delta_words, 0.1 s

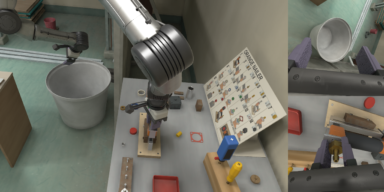R 92 703 618, 0 100 0, -42 0 91, 25. L -368 753 1127, -60 72 35, -17 -54 82, 94. Base. Camera 891, 5 67 74, 100 -8 0

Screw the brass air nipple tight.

R cw 28 close 8 L right 0 B500500500
